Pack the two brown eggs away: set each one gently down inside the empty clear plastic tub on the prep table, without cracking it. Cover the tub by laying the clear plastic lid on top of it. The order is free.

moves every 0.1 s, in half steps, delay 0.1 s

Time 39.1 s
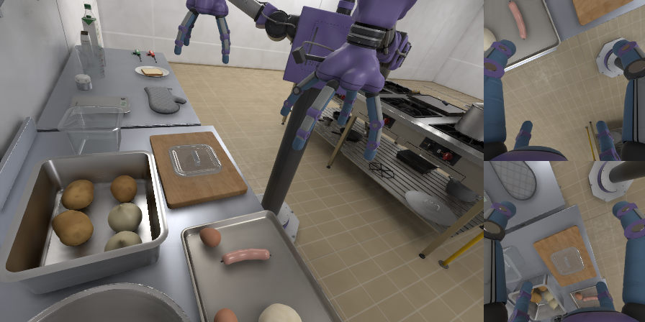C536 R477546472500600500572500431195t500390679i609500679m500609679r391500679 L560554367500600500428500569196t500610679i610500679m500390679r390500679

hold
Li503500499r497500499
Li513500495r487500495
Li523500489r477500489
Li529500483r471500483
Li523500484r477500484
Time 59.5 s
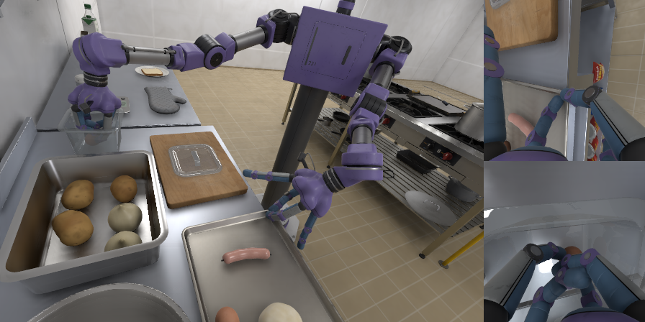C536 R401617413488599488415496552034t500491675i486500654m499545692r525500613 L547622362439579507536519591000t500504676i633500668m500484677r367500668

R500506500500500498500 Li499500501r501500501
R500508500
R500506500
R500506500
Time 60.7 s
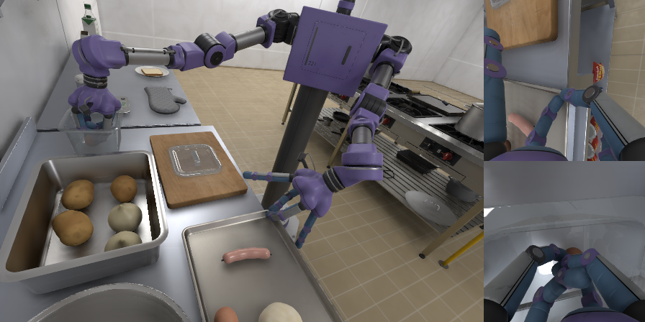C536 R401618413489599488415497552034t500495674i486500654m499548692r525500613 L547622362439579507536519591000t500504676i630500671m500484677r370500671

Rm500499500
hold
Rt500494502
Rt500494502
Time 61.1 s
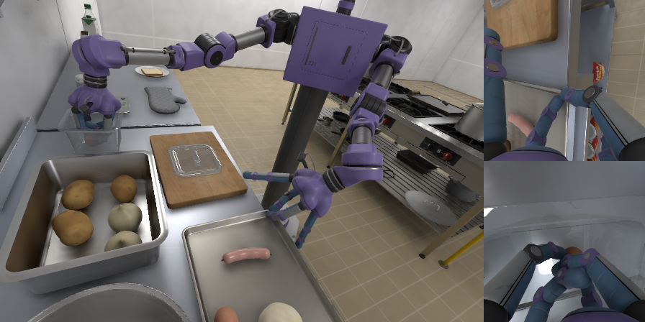C536 R400618413489599488415497552039t500490676i486500654m499548692r525500613 L547622362439579507536519591000t500504676i630500671m500484677r370500671

Rt500494502
Rt500495501
hold
Rt500499500
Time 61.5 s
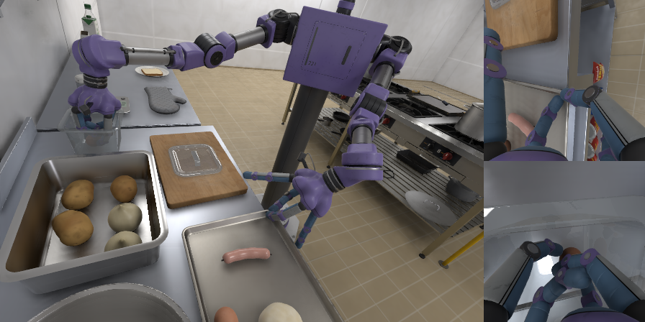C536 R401618413489599488415497552045t500483678i486500654m499548692r525500613 L547622362439579507536519591000t500504676i630500671m500484677r370500671

Rt500501499
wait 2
R500488502t500501499 L500500502
R498474502t500501499 L501500504
R498458502t500501499 L503500509
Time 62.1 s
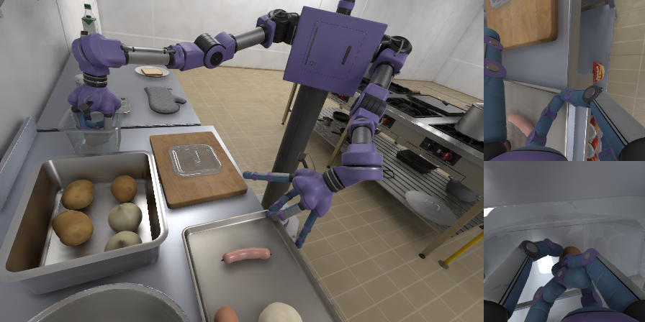C536 R400616413489599488415497552044t500484677i486500654m499548692r525500613 L547622362439579507536519591000t500504676i630500671m500484677r370500671

R502448500t500502499 L506500513
R504436501t500502499 L509500518500502500500
R504426501 L511500520
R504420499t500501499 L517500521500504500500
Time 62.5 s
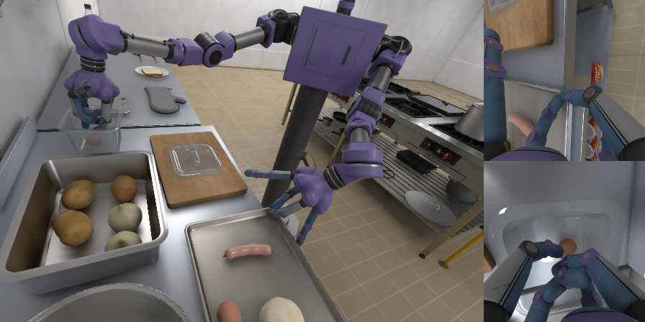C536 R401604413489599488415497552042t500486675i486500654m499548692r525500613 L548622365440579507536519591000t500504676i630500671m500484677r370500671

R506422499t500501499 L523500522500508500500
R502428500t500501499 L527500519500510500500
R500436500t500501499 L532500517502510500500
R498444500t500502499 L536500516502512500500
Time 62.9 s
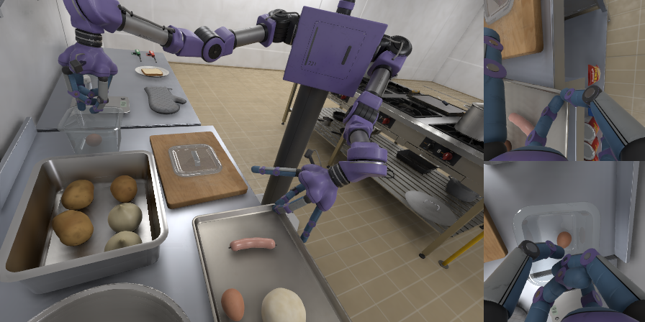C536 R401588413489599488415497552041t500487674i486500654m499548692r525500613 L553622370440579510541520589000t500504676i630500671m500484677r370500671

R498450500t500502498 L538500514500512498500
R498460500500500500500 L540500513500514498500
R498468502t500502498 L541500511502514500500
R498482500 L543500507502514500500
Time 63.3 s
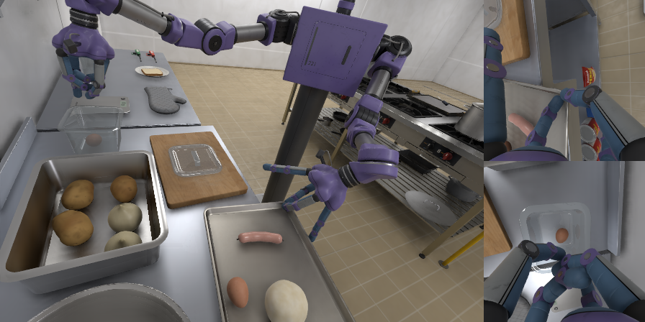C536 R401578413489599487415497552039t500489672i486500654m499548692r525500613 L562622373441580516549520585000t500504676i630500671m500484677r370500671

L543500507500516500500
R500500500t500499500 L544500505500516500500
L542500505502514500500i499500500m501525484r501500500
L540500503502512498500
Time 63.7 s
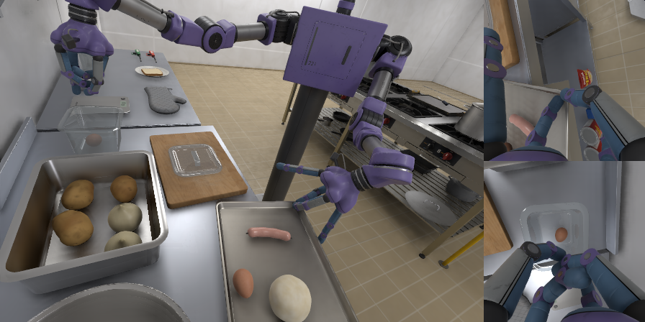C536 R401577413489599487415497552038t500490671i486500654m499548692r525500613 L571622374443579522558520579000t500504676i630500671m500484677r370500671

L538500502500512498500
L536500502500512500500i496500502r504500502
Rt500500499 L534500502500512500500i493500504r507500504
L528500501500510500500
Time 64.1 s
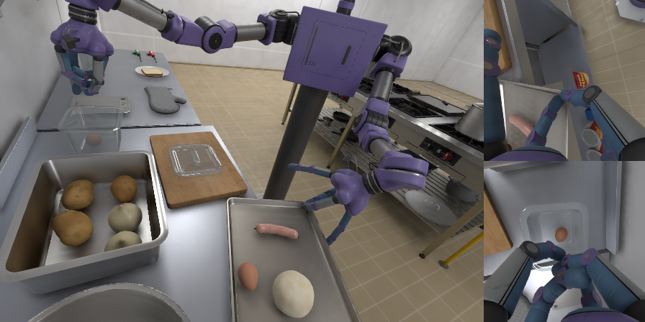C536 R401577413489599488415497552039t500489671i486500654m499548692r525500613 L579622375445579527565520574000t500504675i627500672m500484677r373500672

L524500500502508498500i494500503r506500503
Rt500501499 L520500501502506498500
Rt500501499 L516500501500506500500
Rt500501499 L510500502500504500500i497500501r503500501
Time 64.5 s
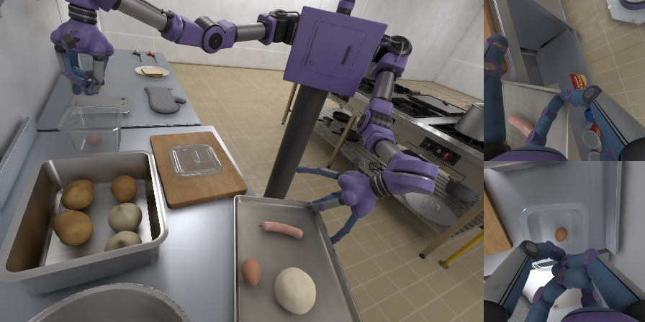C536 R401577413489599488415497552038t500490670i486500654m499548692r525500613 L584622375447579530569519570000t500504675i620500676m500484677r380500676

Rt500501499 L508500501
Rt500501499 L504500501i497500501r503500501
Rt500502498
hold
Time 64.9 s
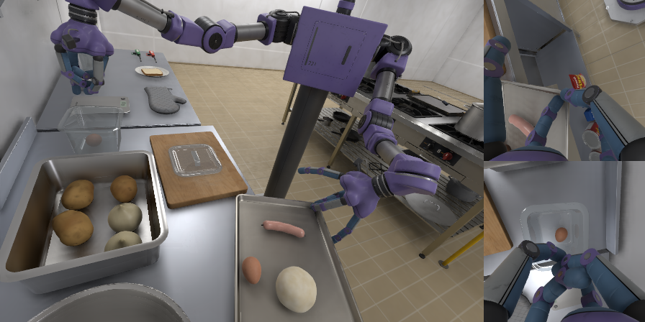C536 R401577413489599488415497552037t500491669i486500654m499548692r525500613 L585622375448579531569519569000t500504676i616500677m500484677r384500677

hold
Rt500521499i534504532m500486498r485501548
Rt500538491i538504534r453503574
Ri541504530m500487498r446503572
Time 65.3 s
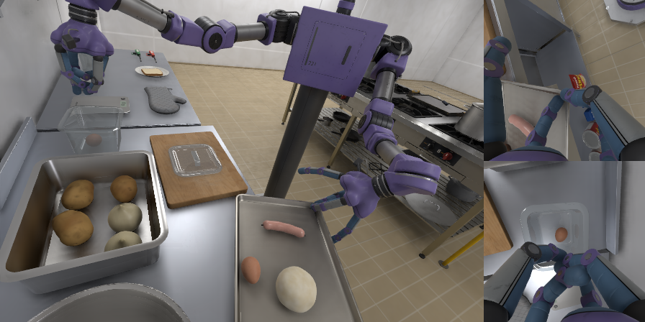C536 R401577413489599488415497552029t500494675i493505665m499542692r526501620 L585622375448579531569519569000t500504676i616500677m500484677r384500677

Rt500533480i521496511m500493498r455502557
Rt500520487i507500502r454498527
Rt500516489r464494520
Rr459497521
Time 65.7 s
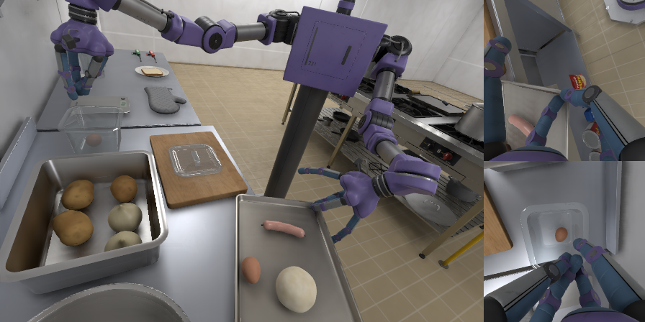C536 R401577413489599488415497552005t500506676i531505689m499531689r514515667 L585622375448579531569519569000t500504676i616500677m500484677r384500677

hold
Rr465495519
Rt500493504i503495500r497496501
Rt500493503r499496500
Rt500494503i503495500r500496500
Rt500494503i503498500r502496498
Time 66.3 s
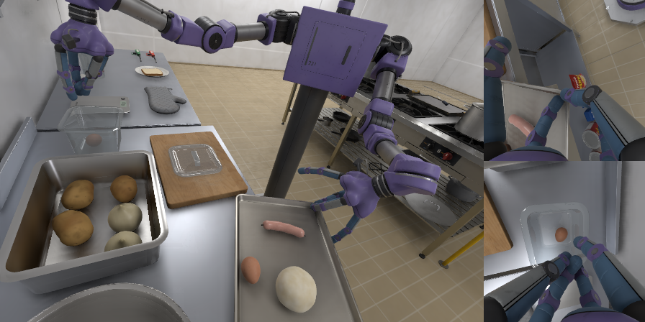C536 R401577413489599488415497552009t500502678i533502689m499531689r512514666 L585622375447579531569519569000t500504676i616500677m500484677r384500677

Rt500494503i503499500r502495498
Rt500494503i503500500r501495499
Rt500494502i503500500r501495499
Rt500494502i503500500r501495498
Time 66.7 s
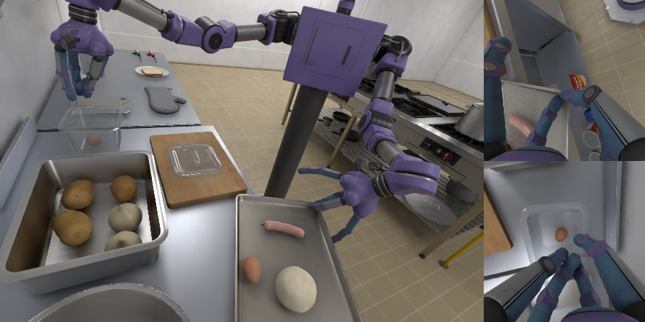C536 R401577413489599488415497552016t500496681i537500689m499531689r514508665 L585622375447579531569519569000t500504676i616500677m500484677r384500677

Rt500494502i503500500r501495498
Rt500495502i503500500r501495498
Rt500495501i503500500r502496498
Rt500495501i503500500r502498497
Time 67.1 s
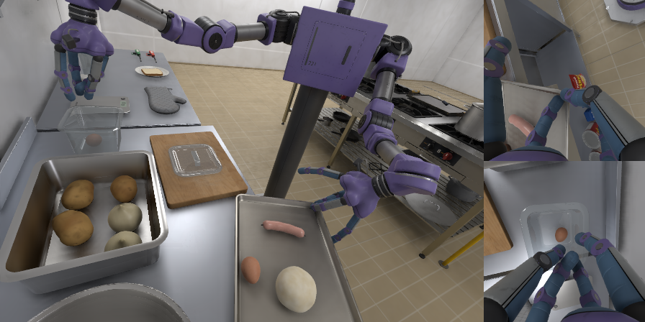C536 R401577413489599488415497552023t500489684i540500689m499531689r516502662 L585622375447579531569519569000t500504676i616500677m500484677r384500677

Rt500495501i503500500r502499497
R505500497500496502500t500495501i503500500
R512500490501490504500t500496501i503500500r502500498
R519502483503484507500t500496501i503500500r502500497
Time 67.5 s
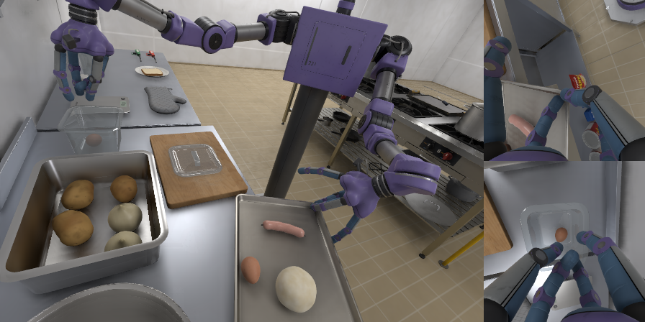C536 R401577413489599487414497551029t500483685i543500689m499531689r518500659 L585622375448579531569519569000t500504676i616500677m500484677r384500677

R528502476505478509500t500496500i503500500
R535502473506472511500t500496500i503500500
R539502470506468513500t500496500i503500500r501500498
R543504471506466515500t500496500i503500500r501500498
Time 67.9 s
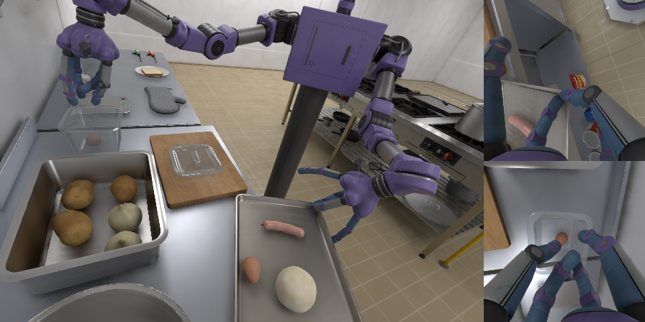C536 R406577408484598488408490537034t500478685i546500689m499531689r520500656 L585622375448579531569519569000t500504676i616500677m500484677r384500677

R543504471506464515500t500496500i503500500r501500498
R546502469506464513500t500496500i503500500r501500498
R545502471504466513500t500496500i503500500r501500498
R547502471504466513500t500496500i503500500r501500498
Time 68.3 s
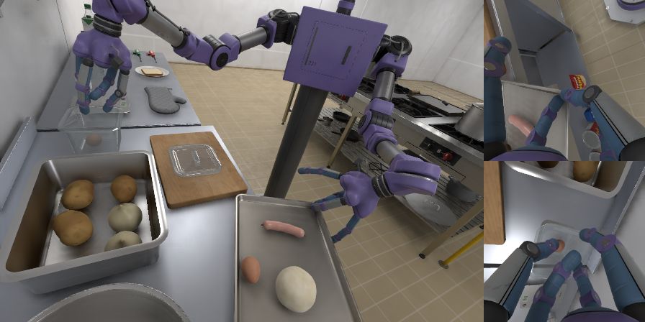C536 R415577402476596487403478511038t500473685i550500689m499531689r521500654 L585622375448579531569519569000t500504676i616500677m500484677r384500677

R547502473506466513500t500496500i503500499r501500498 Lt499486490m502524484
R547502473506466515500t500496500i503500499r501500498
R547502473504466515500t500496499i503500499r501500498
R547502473504466513500t500496499i503500499r501500498
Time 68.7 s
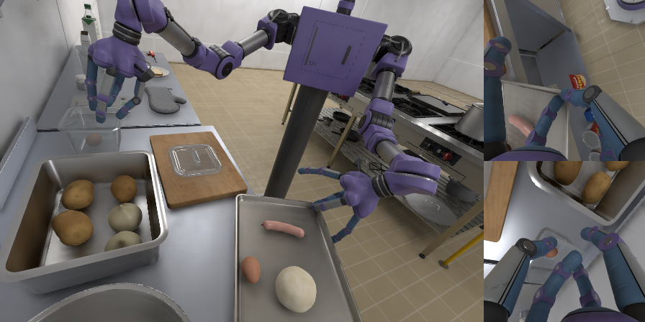C536 R425577395470594483407467485043t500469685i553500688m499531689r522500652 L585622375448579531569519569000t500504676i616500677m500484677r384500677

R549502474504464513500t500496499i503500499r501500498
R547502473504464515500t500496499i503500499r501500498
R547502473504466515500t500496499i503500499r501500498
R547502473506466515500t500496499i503500499r501500498
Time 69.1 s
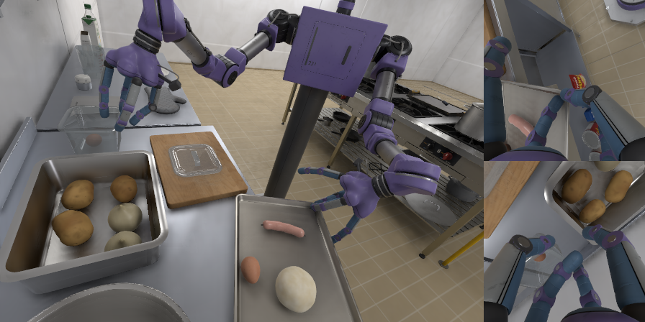C536 R435578389465591477418459461048t500464684i556500687m499531689r523500650 L585622375448579531569519569000t500504676i616500677m500484677r384500677

R547502473506466515500t500496499i503500499
R545502475504466515500t500496499i503500499r500500498
R545502473504466513500t500496499i503500499r500500498
R545502473504466513500t500496499i501500499r500500498
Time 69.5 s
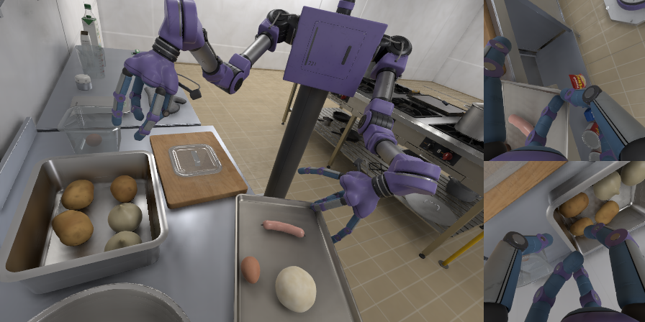C536 R445578384461588471436452440053t500459683i559500686m499531689r524500648 L585622375448579531569519569000t500504676i616500677m500484677r384500677

R547502473504466515500t500496498i500500499r501500497
R547502473504466515500t500496498i498500499 L500500500
R545504473504466515500t500498498i498500499r501500497
R543502473504464515500t500501498i498500499r501500497
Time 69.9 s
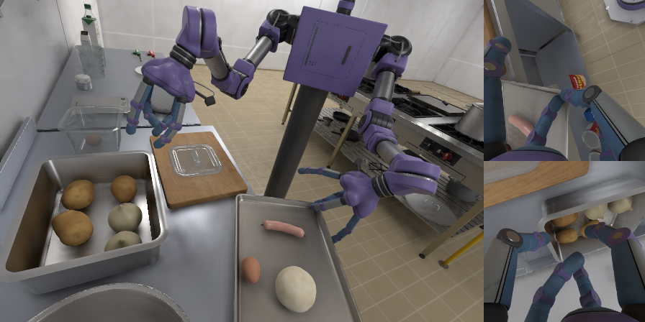C536 R455578377460584464459448425058t500454681i559500685m499531689r525500644 L585622375448579531569519569000t500504676i616500677m500484677r384500677

R543502473504464515500i498500499
R545502473504466515500i498500499r501500497
R545502473503466517500i497500499r501500497
R545502473503466517500
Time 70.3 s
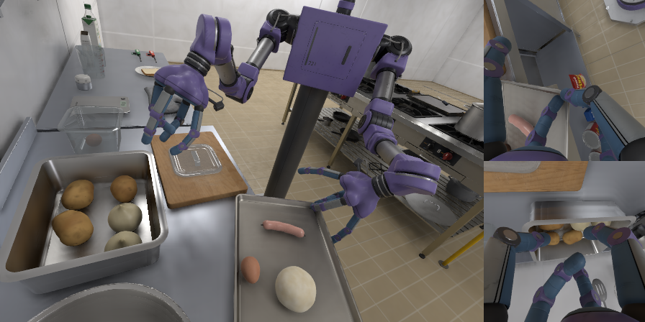C536 R465579371462581456486448416057t500455679i557500684m499531689r525500641 L585622375448579531569519569000t500504676i616500677m500484677r384500677

R545502473504466515500i498500499r501500497
R545502471504466515500i498500499
R543502471501466516500i498500499r500500497
R543504473501466516500i498500499r500500498
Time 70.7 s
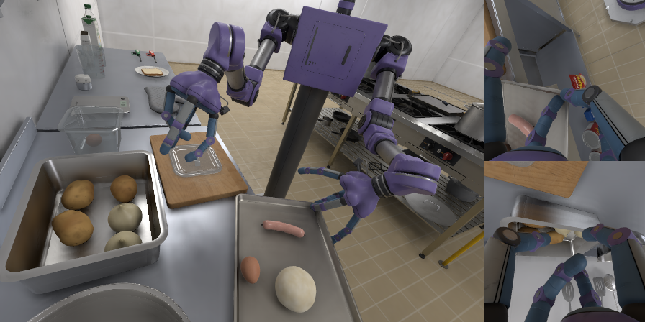C536 R474579365464578449514450414056t500455679i554500683m499531689r526500638 L585622375448579531569519569000t500504676i616500677m500484677r384500677

R543504473503466517500i498500499r500500498
R545504473504466515500i498500499r500500497
R545506473504466515500i498500499
R543508473503466517500i498500499r500500497
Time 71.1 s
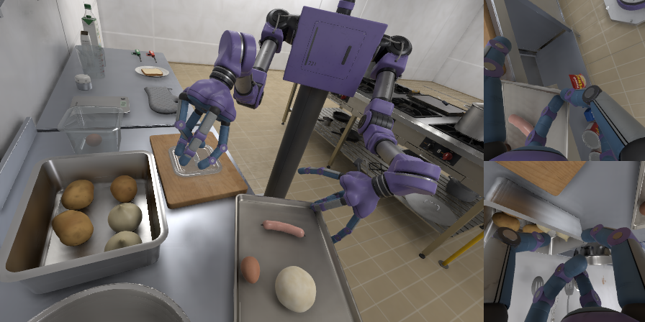C536 R484579359469575442541456420056t500455679i551500681m499531689r527500635 L585622375448579531569519569000t500504676i616500677m500484677r384500677

R543508471503466517500i498500499r501500497
R545508471501466516500i498500499r501500497
R543508473501466516500i498500499r500500497
R543512473502466514500i498500499
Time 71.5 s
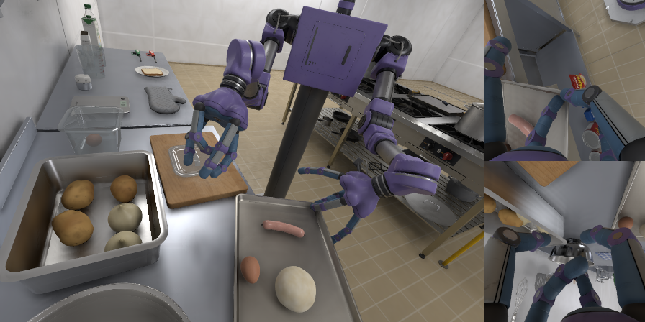C536 R494581352475573437565464433056t500455679i549500680m499531689r527500632 L585622375448579531569519569000t500504676i616500677m500484677r384500677

R543512471502466514500r500500498
R543512473501466516500r500500497
R543514473503466517500
R543514473501466516500r500500497
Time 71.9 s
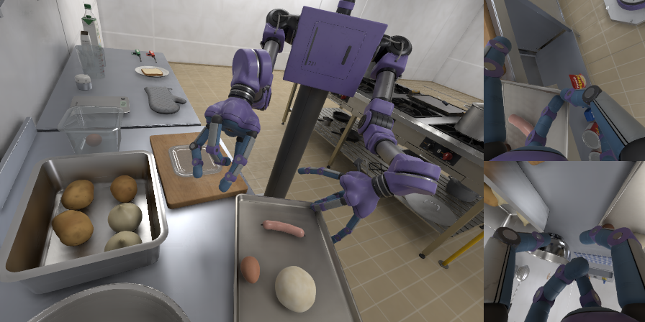C536 R503584346483572433583475451056t500455679i548500679m499531689r527500629 L585622375448579531569519569000t500504676i616500677m500484677r384500677

R541516470501466516500r500500497
R541518472501466516500r500500497
R543518473501466516500r500500497
R541520472501466516500r500500497
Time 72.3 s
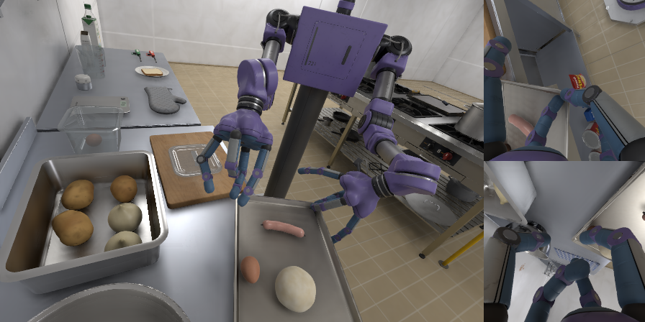C536 R512587340491572431596487474056t500455679i548500679m499531689r527500625 L585622375448579531569519569000t500504676i616500677m500484677r384500677

R539520472501466516500r500500497
R538520476502468514500r500500497
R536518480500472514500r500500497
R530516481500476512500r500500497
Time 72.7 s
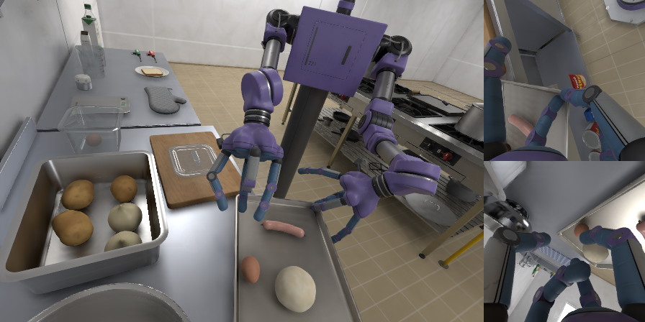C536 R521591334499572431600499498056t500455679i548500679m499531689r527500622 L585622375448579531569519569000t500504676i616500677m500484677r384500677

R525516484500478510500r500500497
R520512487501482508500
R518510491499486506500r500500497
R513508494499490504500
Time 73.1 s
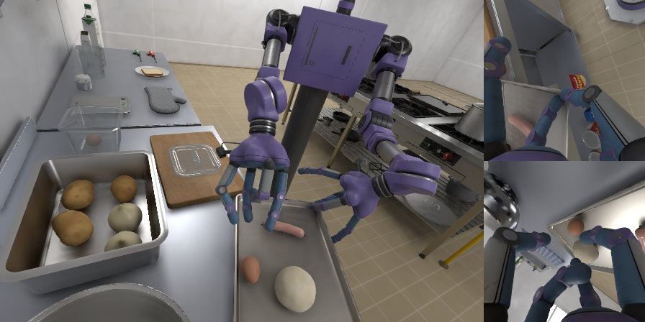C536 R527595330505573431599507515056t500455679i548500679m499531689r527500618 L585622375448579531569519569000t500504676i616500677m500484677r384500677

L500500500500502500500
Rr499500498
R500500502500500500500r499500498
Rr499500498
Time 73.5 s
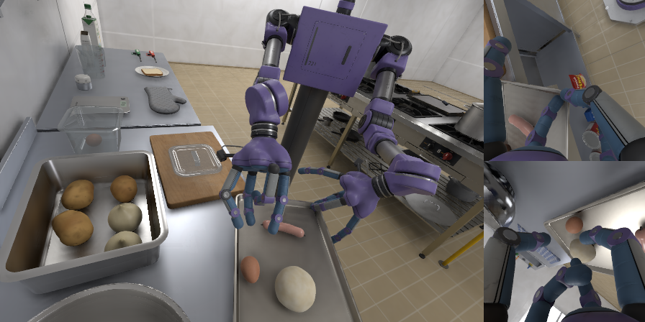C536 R529596329507573431598509519056t500455679i548500679m499531689r527500616 L585622375448579531570519569000t500504676i616500677m500484677r384500677

R500500500r500500498
Ri497500501r500500499
hold
Ri492500498
Ri492500498
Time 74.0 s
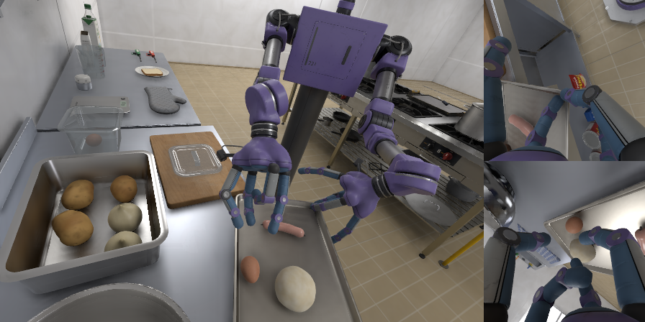C536 R529596329506573431598509519056t500455679i546500680m499531689r526500614 L585622375448579531570519569000t500504676i616500677m500484677r384500677

Ri492500498
Ri492500497
Ri493500497
Ri493500497
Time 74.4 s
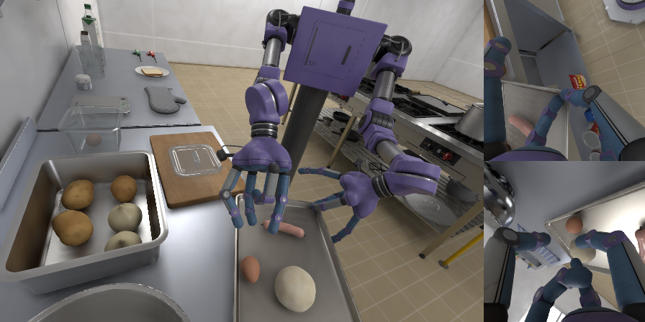C536 R529596329506573431598509519056t500455679i537500678m499531689r526500614 L585622375448579531570519569000t500504676i616500677m500484677r384500677

Ri494500498
Ri495500499
Ri495500499
Ri495500499
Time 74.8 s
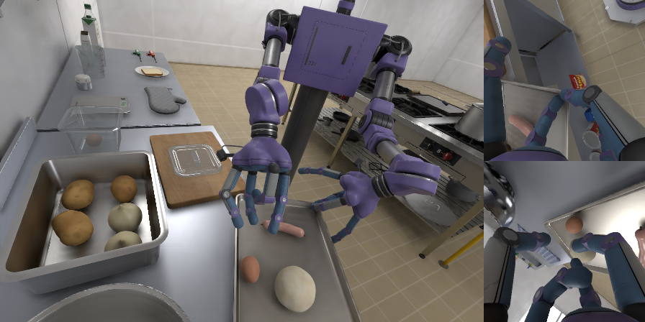C536 R529596329506573431598509519056t500456679i529500675m499531689r526500614 L585622375448579531570519569000t500504676i616500677m500484677r384500677

Ri495500498
R500504498i495500498
R499510496i495500498
R499514494i495500499
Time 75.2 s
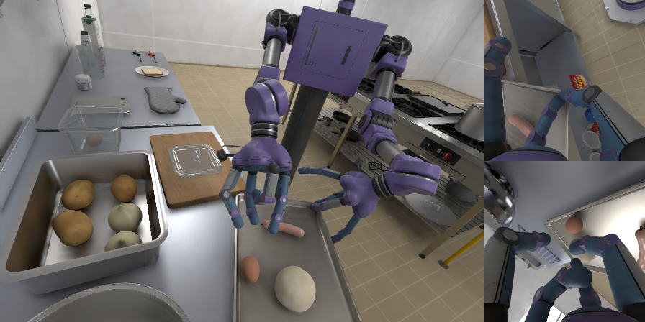C536 R529596329506573432598509519056t500456679i524500673m499531689r526500614 L585622375448579531570519569000t500504676i616500677m500484677r384500677

R499516492i495500499
R501520492500502498500i495500499
R500524490i495500498
R500528490500502498500i495500498
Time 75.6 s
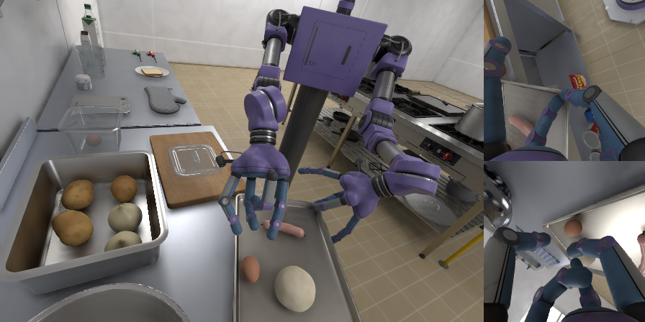C536 R529600328507573432598509519056t500456679i518500672m499531689r526500614 L585622375448579531570519569000t500504676i616500677m500484677r384500677

R500528488i494500497
R500530488500502498500i495500498
R500530488i495500497
R500528490i495500498
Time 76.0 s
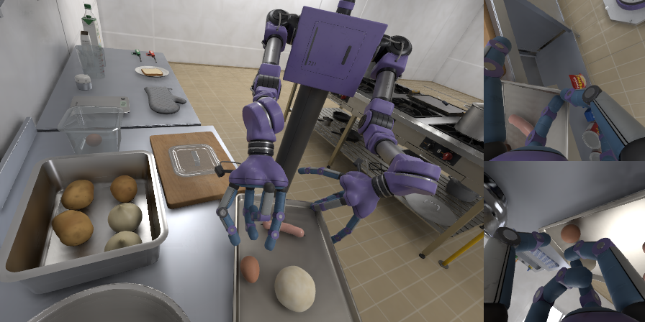C536 R529606325507573432598507518056t500456679i512500669m499531689r526500614 L585622375448579531570519569000t500504676i616500677m500484677r384500677

R502524490500500498500i495500498
R502524490i495500498
R500524490i495500497
R499520492i495500497
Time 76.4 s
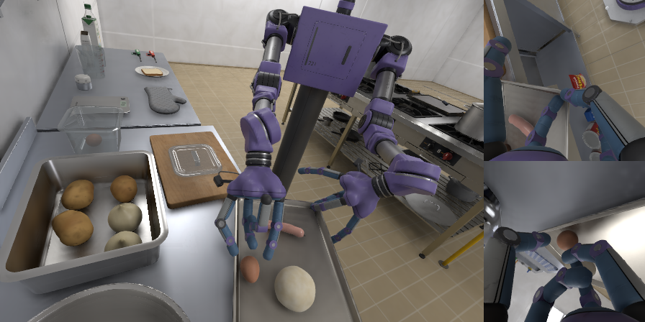C536 R529612323508573432598506517056t500456679i507500667m499531689r526500614 L585622375448579531570519569000t500504676i616500677m500484677r384500677

R501518494i495500497
R501516494i495500497
R501514492i495500497
R499512494i495500497
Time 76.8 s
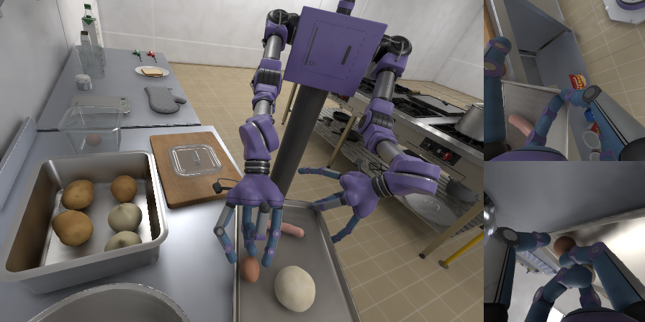C536 R529616321508573432598506517056t500456679i501500663m499531689r526500614 L585622375448579531570519569000t500504676i616500677m500484677r384500677

R499512496i495500497
R497508495i496500498
R497508495i496500498
Ri496500498
